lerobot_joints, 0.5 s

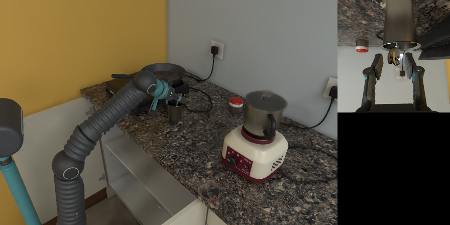R joints 12 1 56 21 75 -22, 575 -26 1035, 77 19 -61, -24 97 0, 42. Torso joints 58. Camera -47 -726 1561, 54 65 -54, 77 -64 1
{"j1.pos": 11.8, "j2.pos": 0.7, "j3.pos": 56.1, "j4.pos": 20.8, "j5.pos": 75.0, "j6.pos": -22.4, "grip.pos": 44, "t1.pos": 58.2}

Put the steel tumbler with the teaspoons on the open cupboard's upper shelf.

{"j1.pos": 14.6, "j2.pos": -8.8, "j3.pos": 67.0, "j4.pos": 21.9, "j5.pos": 72.9, "j6.pos": -23.7, "grip.pos": 86, "t1.pos": 58.1}
